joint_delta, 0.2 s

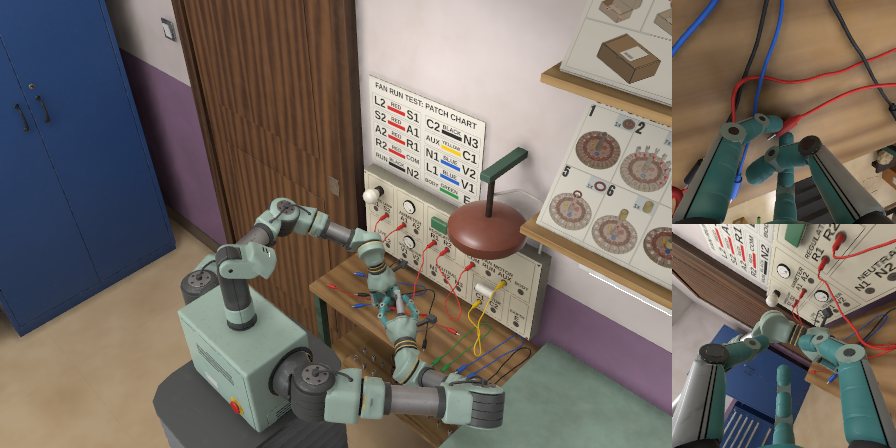R joints 81 47 -121 126 -55 -56 -30, 486 -41 214, 61 78 14, 9 11 -99, 40, tips 0 -28 147, 24 14 147, -24 14 147. L joints 90 22 -115 78 -96 60 -36, 584 82 16, 8 -25 -97, 29 -92 26, 19, tips 0 -28 100, 12 -4 145, -11 -3 144. Torso joints 350. Base. Camera -456 -954 1551, 49 60 -63, 73 -68 -7

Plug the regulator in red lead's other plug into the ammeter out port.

R500500500500500500500501t500500500i499500500m501500500 L531510504522512524463485t500500500i490501496m509501496 B500500500
